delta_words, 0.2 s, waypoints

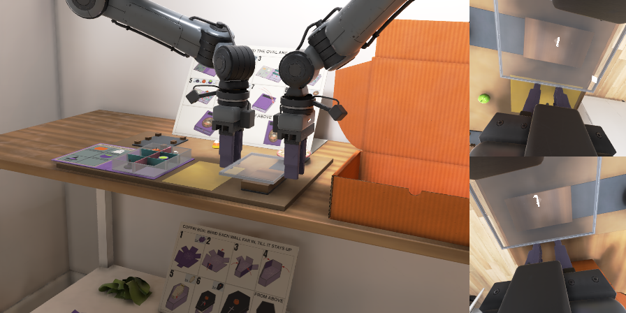R 134 321 1029, 2 100 0, 41 0 91, 28. L 1 321 1088, -1 100 0, -41 0 -91, 29. Base. Camera 376, 1 28 96, 100 -3 0

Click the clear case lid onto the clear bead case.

R left 42 up 7 away 19 tipleft 1 L left 34 up 8 away 16 tipaway 0 close 1 B500500500
